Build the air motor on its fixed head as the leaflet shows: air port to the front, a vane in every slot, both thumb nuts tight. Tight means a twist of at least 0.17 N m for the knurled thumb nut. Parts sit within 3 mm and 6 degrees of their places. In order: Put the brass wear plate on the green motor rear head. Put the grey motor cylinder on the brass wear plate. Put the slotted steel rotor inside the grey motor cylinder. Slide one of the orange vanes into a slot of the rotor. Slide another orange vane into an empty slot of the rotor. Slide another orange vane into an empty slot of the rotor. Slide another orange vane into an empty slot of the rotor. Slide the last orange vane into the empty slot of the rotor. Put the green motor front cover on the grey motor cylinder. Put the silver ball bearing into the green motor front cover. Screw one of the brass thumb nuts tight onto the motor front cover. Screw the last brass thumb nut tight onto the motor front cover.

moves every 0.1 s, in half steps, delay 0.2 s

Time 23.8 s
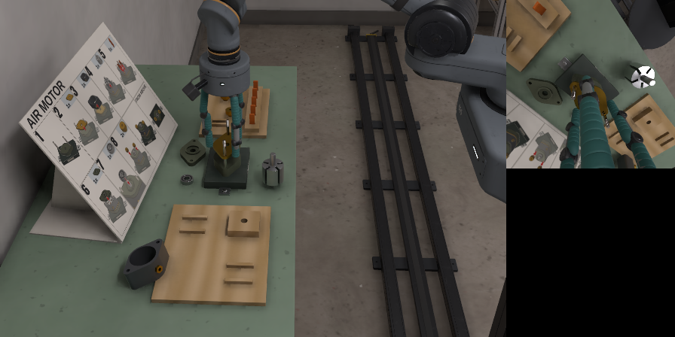C537 R479710547500600500600500493062e515590533

R500510500
R500510500
R500510500
R500510500
R501510498
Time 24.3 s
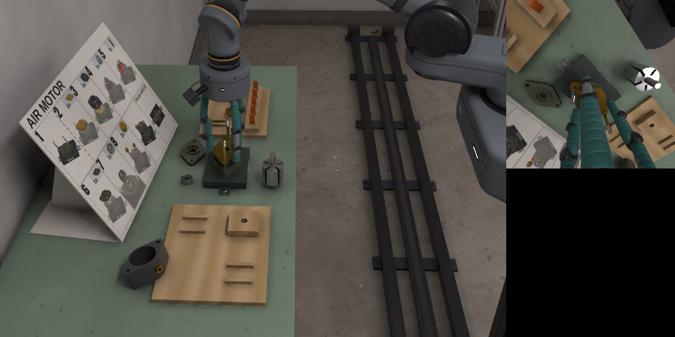C537 R479712547500600500600500493062e513592533

R501510498
R500510500
R500508500
R500504500
hold
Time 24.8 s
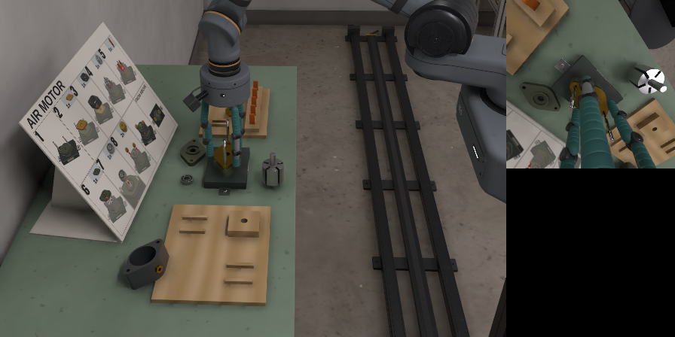C537 R479716546500600500600500493062e512594533

hold
R500502500501500498514
R500502500500500500511
hold
R500500500500500500500
R500500500
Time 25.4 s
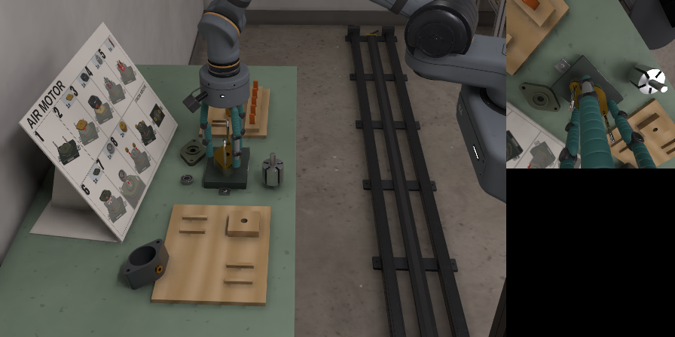C537 R479716546500600500600500493067e512595533

hold
hold
hold
R500482500
R500464500
R500456500
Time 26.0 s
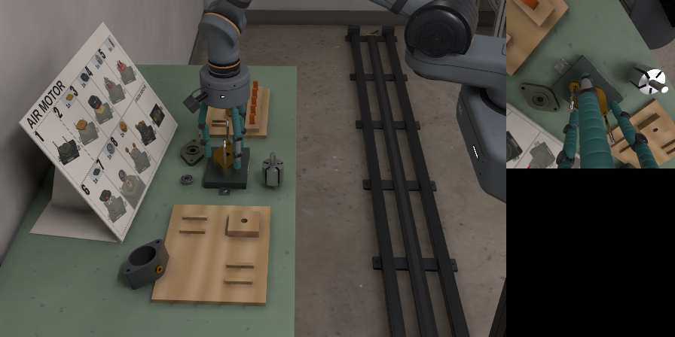C537 R479716546500600500600499493073e512595533

R501456498
R501458498
R500458497
R496460489
R488464476498504499509
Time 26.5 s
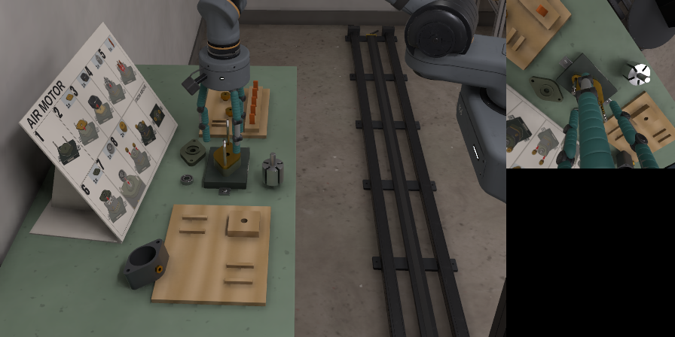C537 R480705546500600500600500493073e516587532

R478472450498512499500
R468482430500516500500
R470490428500516500500
R473494441497512500500
R476500446497508500500
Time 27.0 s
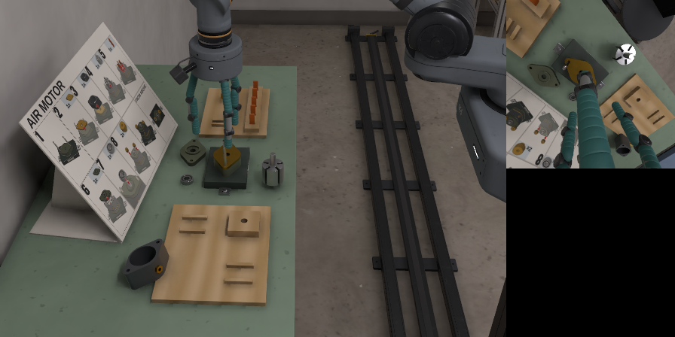C537 R475696536500600499599500485082e517582523

R476506443499508502500
R466510426499514502500
R459512412497522500500
R458516404497524500500
R456516403497522500500
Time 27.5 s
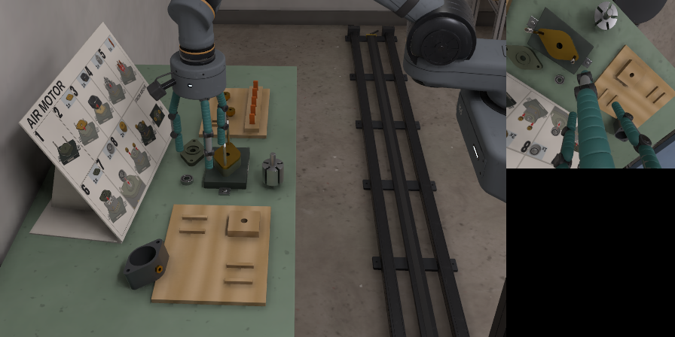C537 R467697519500600498597500474082e512584512

R455516402497522500500
R455516402496522502500
R456516400498520503500
R456516403498520503500
R460514411497520500500
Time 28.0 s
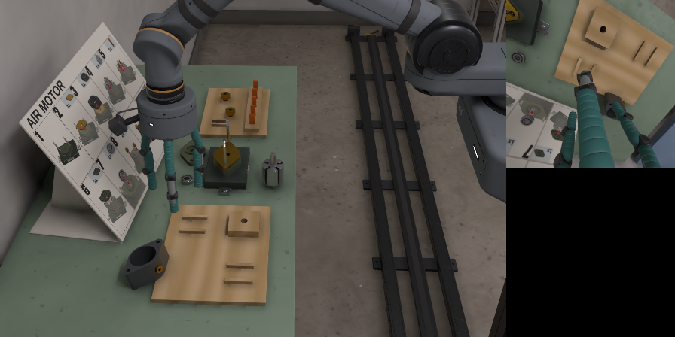C537 R456701492500600496588498453082e505594495

R465514425497518500500
R475520448498510503500
R486524472
R493516489499500502500
hold
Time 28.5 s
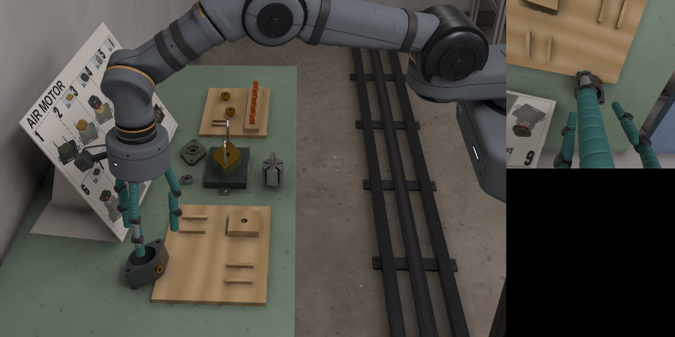C537 R446706470499600495580498440082e500607481

hold
hold
R499516502
R498534503
R498536503
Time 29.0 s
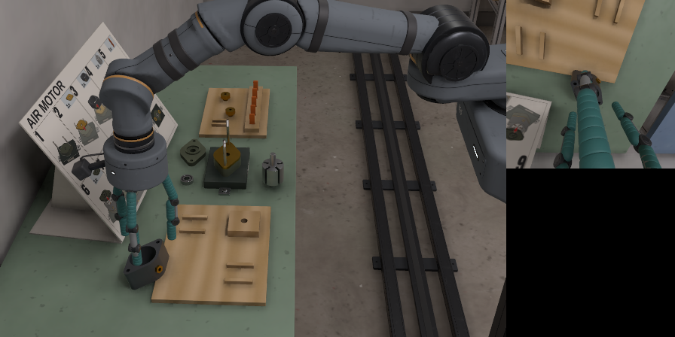C537 R445708468498600494580498439082e500609480

R497530500
R498528499
R500528497
R498524499
R498522499
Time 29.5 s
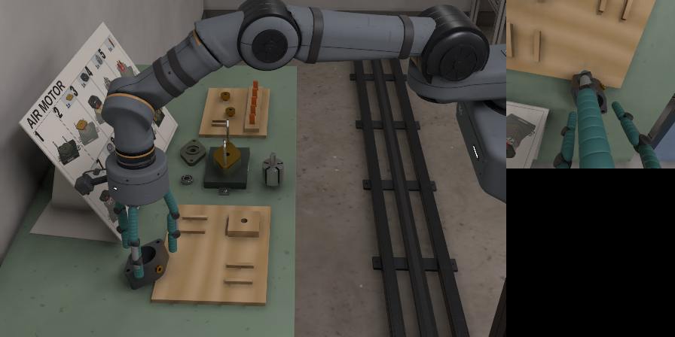C537 R445716469498600494580498440083e498616480

R498514499
hold
hold
R500498500500500500473
hold
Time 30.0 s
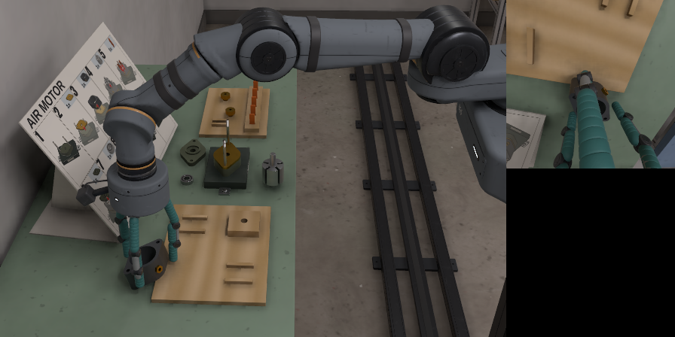C537 R445721468498600494580498440083e498620480

hold
hold
hold
hold
hold
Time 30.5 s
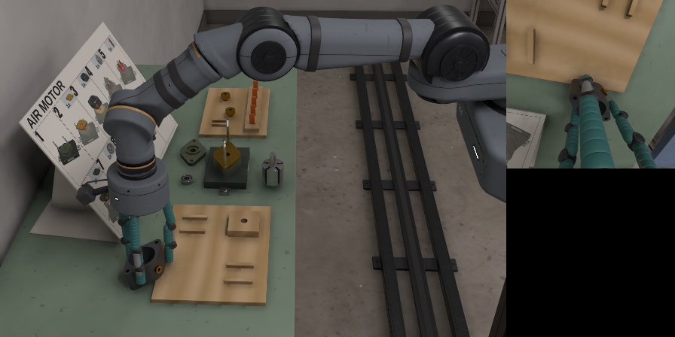C537 R445721468498600494580498440067e498619480

hold
hold
hold
hold
hold
R498492503
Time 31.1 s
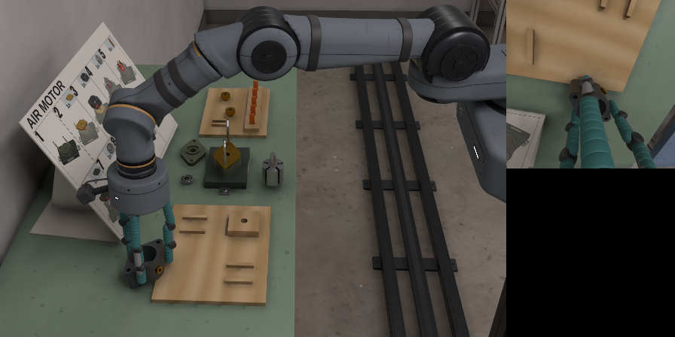C537 R445720468499600494580497440064e498619480

R499478504
R503470512
R513470525502498501500
R523466548502490501500
R531462567501482498500
R537460582501480498500
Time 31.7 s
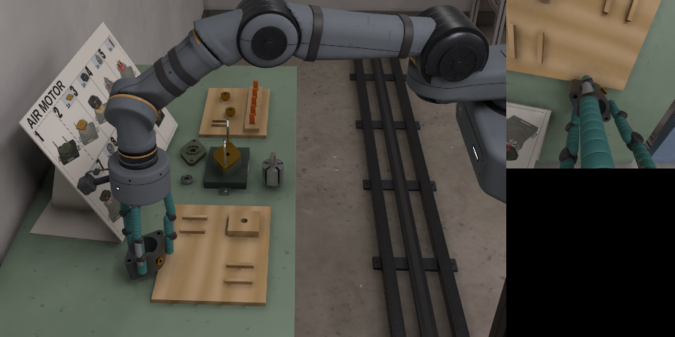C537 R446716471498600495580499440063e499613481

R539462586501482498500
R539460586501482498500
R541460585502482497500
R539460586504482498500
R541462588501480498490
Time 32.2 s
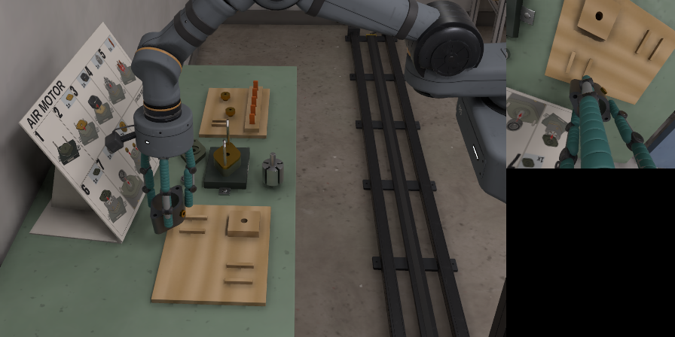C537 R455706493498600495589500455063e504596495

R541462588501480498500
R539462586501482498500
R539462586504482498500
R539466586504480498500
R540472589501480498500
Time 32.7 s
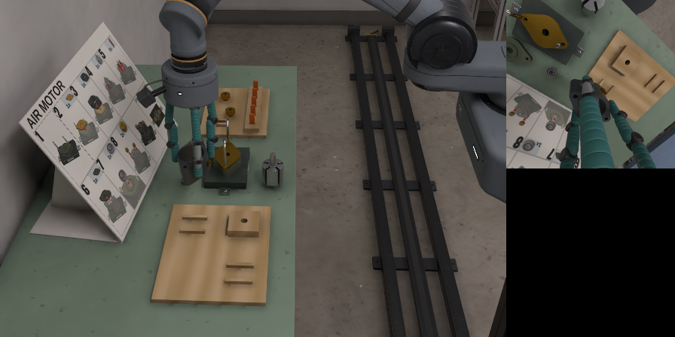C537 R466696516499600497596500472063e512584511

R541478590501482498500
R537484582501484498500
R530490566501486498500
R518502542501492498500
R510510520503496500500
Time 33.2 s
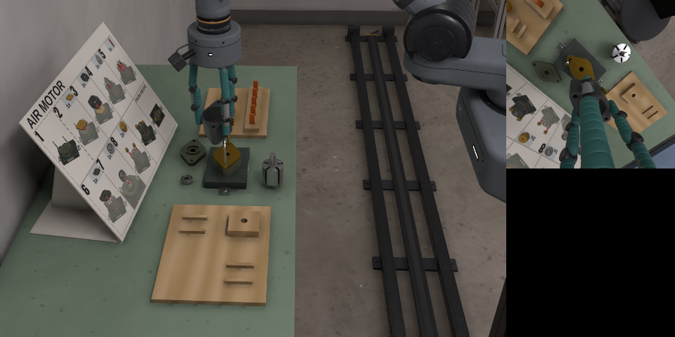C537 R477689541500600498599500490063e520579525

R504508508
hold
hold
hold
hold
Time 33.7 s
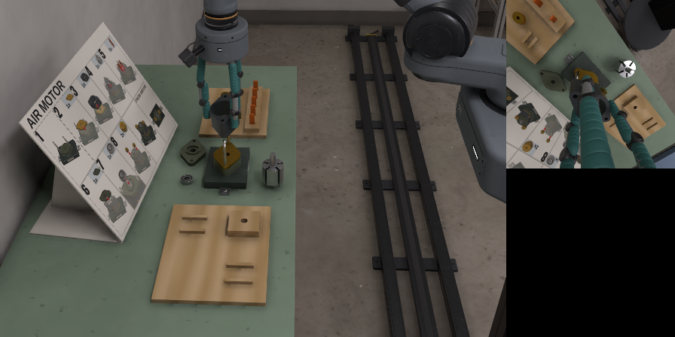C537 R479691547501600500600499494063e521580529

R501500498496500502500
R501504498492500504500
R502506501489502504500
R500508503488502506500
R500508503488500506500
R503506502489500504500
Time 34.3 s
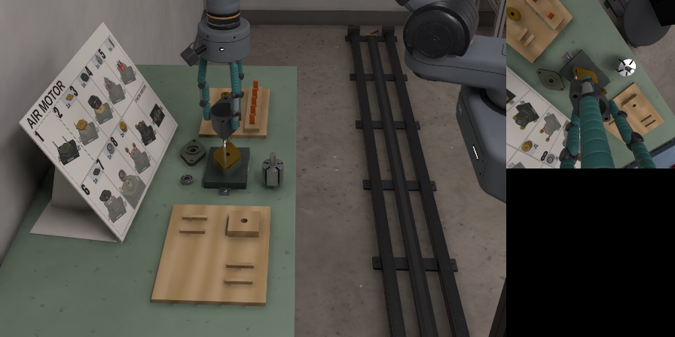C537 R479692547499600494600501494063e522580532

R502506501492502504500
R502506501
R500508500497500500500
R500508500
R500508500500500500500
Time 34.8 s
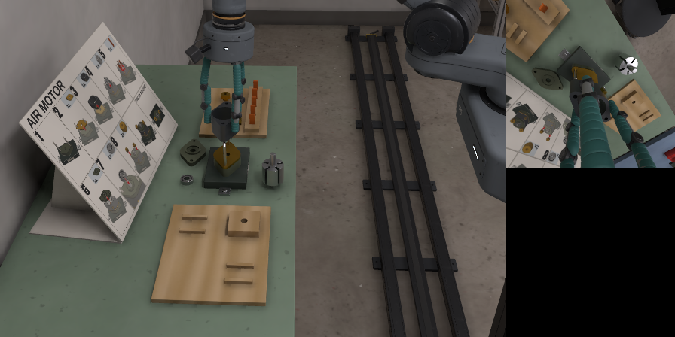C537 R479695547495599486600504493063e522582537

R502508501
R501508498
R500508500
R500508500
R500508500
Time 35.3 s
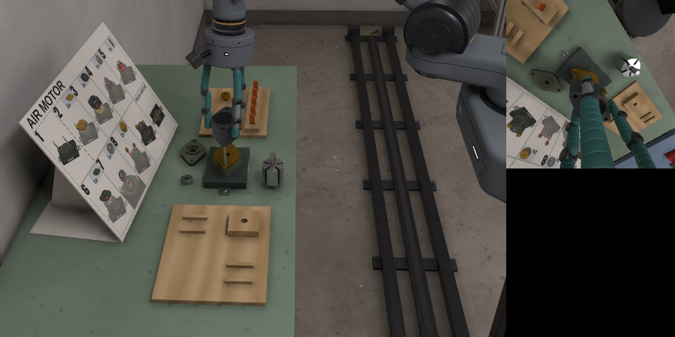C537 R479698547495599485600504493063e521584538

R500506500
R500506500
R502508501
R502508501
R500508500
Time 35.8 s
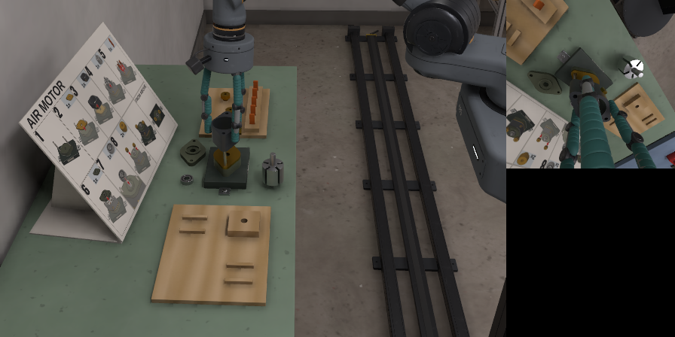C537 R479701547495599485600504493063e520586538

R500508500
R500508500
R500508500
R500508500
R500508500
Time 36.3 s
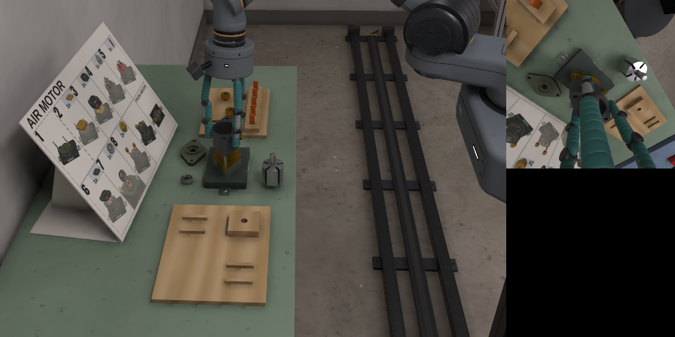C537 R479704547495599485600504493063e519588539

R500508500
R500508500
R500508500
R502508501
R500508500
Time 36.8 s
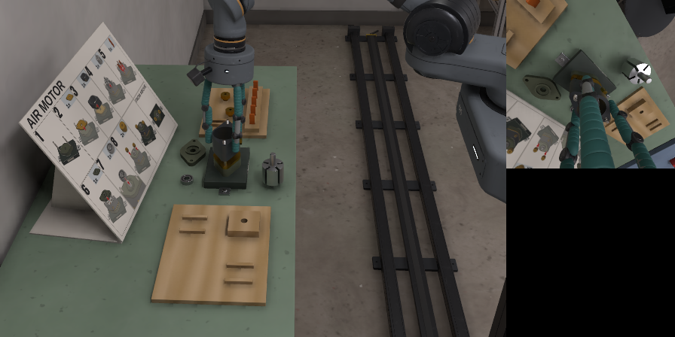C537 R479708547495599485600504493063e518590539

R500508500
R500508500
R500506500
R500504500
hold
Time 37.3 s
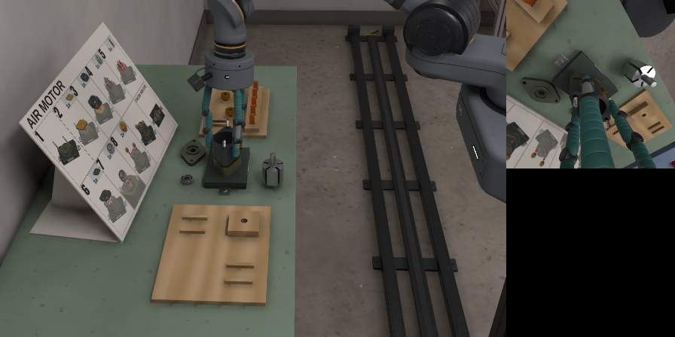C537 R479711547495599486600504493063e517592540

hold
R500498500
hold
hold
hold
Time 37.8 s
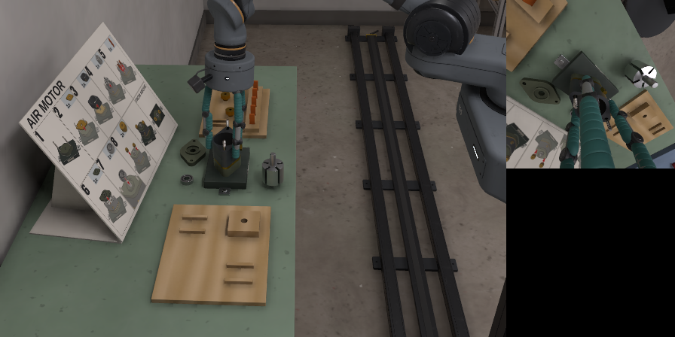C537 R479711547495599486600504493063e516592540

R500500500500500500514
R500500500500500500511
hold
hold
hold
hold
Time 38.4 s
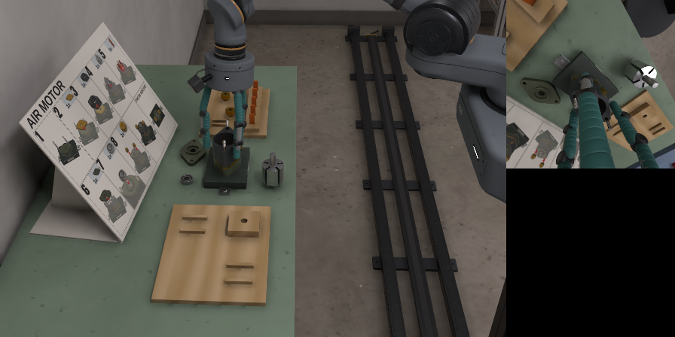C537 R479711547495599486600504493074e516592540

R502486501
R504470505
R504462505
R504462505
R509464502
R515466497
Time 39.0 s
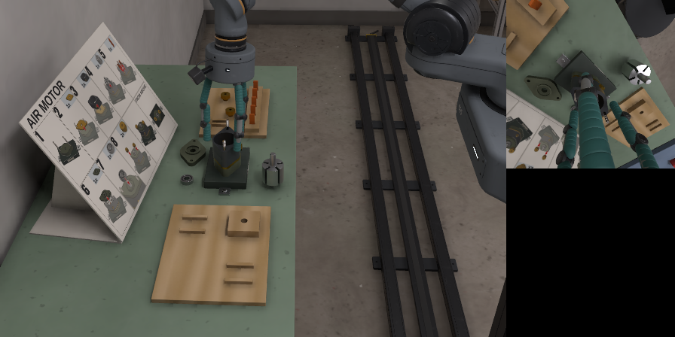C537 R480706548495599486600504493074e519589539

R529476485504498498500
R545486472508494496460
R562494457512492494460
R571498451513492493460
R570500453512492494463
